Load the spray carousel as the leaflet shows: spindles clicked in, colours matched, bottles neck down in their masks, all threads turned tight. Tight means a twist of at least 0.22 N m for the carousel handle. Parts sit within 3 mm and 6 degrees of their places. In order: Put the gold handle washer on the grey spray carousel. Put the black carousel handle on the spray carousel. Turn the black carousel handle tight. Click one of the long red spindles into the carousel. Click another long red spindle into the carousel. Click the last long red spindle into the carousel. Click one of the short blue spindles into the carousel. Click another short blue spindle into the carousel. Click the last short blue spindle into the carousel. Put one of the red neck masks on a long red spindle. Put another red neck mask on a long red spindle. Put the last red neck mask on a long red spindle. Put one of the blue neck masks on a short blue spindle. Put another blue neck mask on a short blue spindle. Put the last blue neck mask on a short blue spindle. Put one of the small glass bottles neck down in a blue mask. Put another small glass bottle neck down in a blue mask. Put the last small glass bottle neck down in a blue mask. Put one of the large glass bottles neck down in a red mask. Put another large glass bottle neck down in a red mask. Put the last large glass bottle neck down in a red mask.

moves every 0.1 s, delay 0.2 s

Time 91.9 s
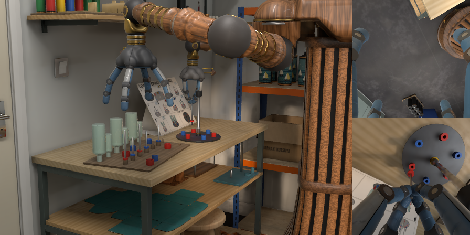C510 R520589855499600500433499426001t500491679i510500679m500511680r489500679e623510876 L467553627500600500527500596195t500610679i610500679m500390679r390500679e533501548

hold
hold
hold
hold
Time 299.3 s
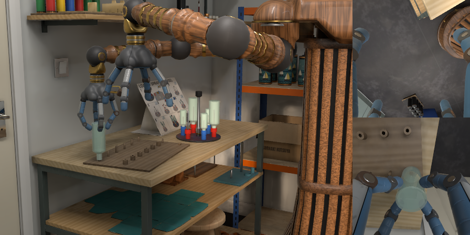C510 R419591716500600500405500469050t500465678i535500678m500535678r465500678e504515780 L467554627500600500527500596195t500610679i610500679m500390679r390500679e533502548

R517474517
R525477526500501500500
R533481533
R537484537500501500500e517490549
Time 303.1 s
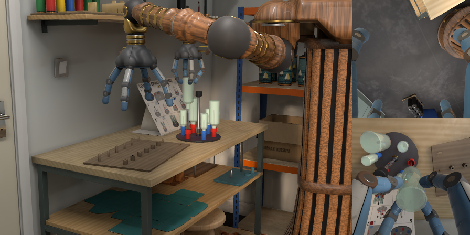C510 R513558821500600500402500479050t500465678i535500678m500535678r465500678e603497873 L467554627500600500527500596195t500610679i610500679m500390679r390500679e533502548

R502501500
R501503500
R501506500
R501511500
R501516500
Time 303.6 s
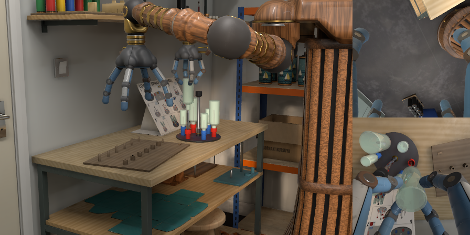C510 R513560821500600500402500479050t500465678i535500678m500535678r465500678e603498874 L467554627500600500527500596195t500610679i610500679m500390679r390500679e533502548

R502522499
R502527500e497513501
R502530500e499515502
R501531500e499516502
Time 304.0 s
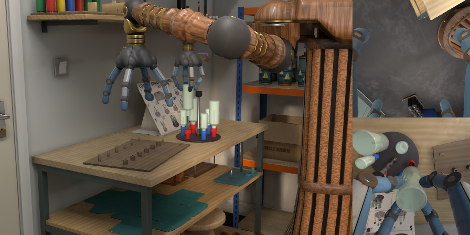C510 R513570821500600500402500479050t500465678i535500678m500535678r465500678e602503874 L467554627500600500527500596195t500610679i610500679m500390679r390500679e533502548

R501529500t500509496i488499495r513499494
R501525499
R501518499
R501513499
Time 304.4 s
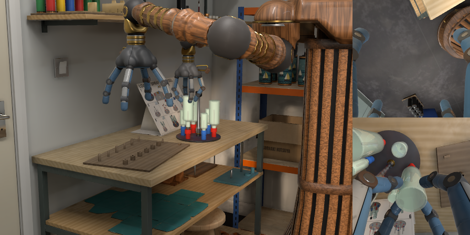C510 R513583821500600500402500479050t500465678i535499678m500535678r465500678e602510875 L467554627500600500527500596195t500610679i610500679m500390679r390500679e533502548

R501507500
R502503500
hold
R501499500
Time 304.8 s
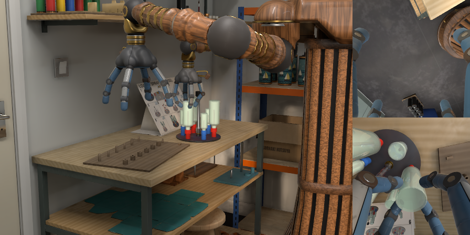C510 R513587821500600500402500479050t500465678i535499678m500535678r465500678e602513875 L467554627500600500527500596195t500610679i610500679m500390679r390500679e533502548

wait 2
Rt500507497i491500497m500491497r510499496
Rt500502499i497500499m500497499r503500499
R501498500t500499500i501500500m500501500r499500500
R501497500t500499500i501500500m500501500r499500500
R501494500t500498500i502500500m500502500r498500500
R502490499t500498500i502500500m500502500r498500500
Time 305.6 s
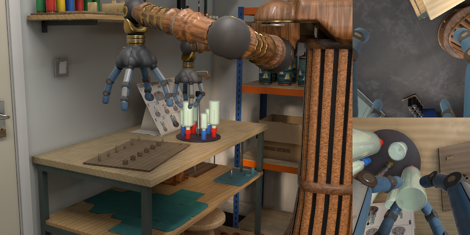C510 R513587821500600500402500479053t500464678i536499678m500536678r464500679e602513875 L467554627500600500527500596195t500610679i610500679m500390679r390500679e533502548

R502482498t500494500i506500500m500506500r494500500
R502475497t500489500i511500500m500512500r488500500e498485499
R505471490t500487500i513500500m500513500r487500500e496480498
R509469482
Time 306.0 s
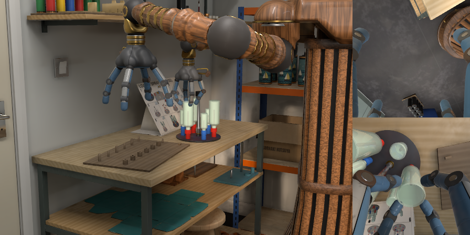C510 R513581820500600500402500479061t500459678i540499678m500540678r460500679e602509875 L467554627500600500527500596195t500610679i610500679m500390679r390500679e533502548

R514470472500501499500
R518473463
R522475458r499500500e487480495
R525478458e487480494
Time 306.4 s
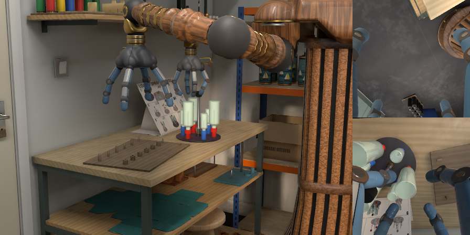C510 R517568811500600500402500480083t500448678i551499678m500551678r449500679e600500874 L467554627500600500527500596195t500610679i610500679m500390679r390500679e533502548

R525483462e489484495
R523487467e490488496
R518492477499499500500e493493497
R512496486e496496499
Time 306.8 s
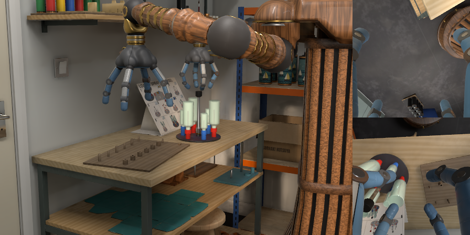C510 R528560793500600501402500480084t500448678i552499678m500552678r448500679e595492871 L467554627500600500527500596195t500610679i610500679m500390679r390500679e533502548

R506498494
hold
R501500500
hold
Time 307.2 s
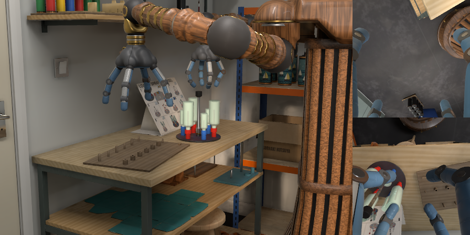C510 R531558788500600501402500480084t500448678i552499678m500552678r448500679e595490871 L467554627500600500527500596195t500610679i610500679m500390679r390500679e533502548

hold
hold
hold
hold
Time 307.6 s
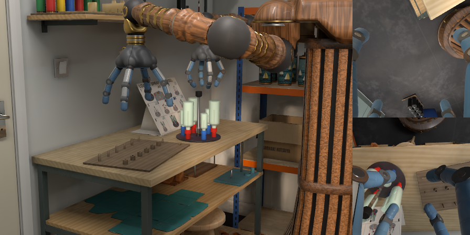C510 R531558788500600500402500479084t500448678i552499678m500552678r448500679e595491871 L467554627500600500527500596195t500610679i610500679m500390679r390500679e533502548

hold
hold
hold
hold
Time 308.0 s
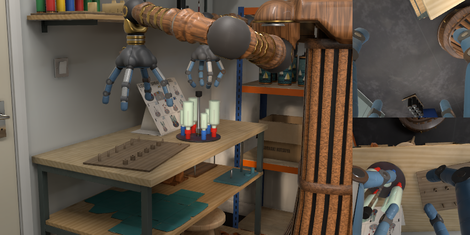C510 R531558788500600500402500479084t500448678i552499678m500552678r448500679e595491871 L467554627500600500527500596195t500610679i610500679m500390679r390500679e533502548

hold
hold
hold
hold
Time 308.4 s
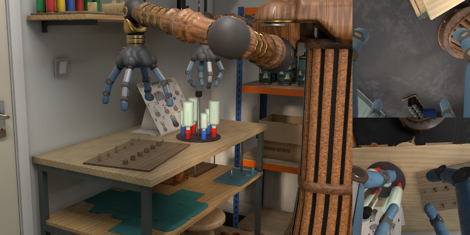C510 R531558788500600500402500479084t500448678i552499678m500552678r448500679e595491871 L467554627500600500527500596195t500610679i610500679m500390679r390500679e533502548

done
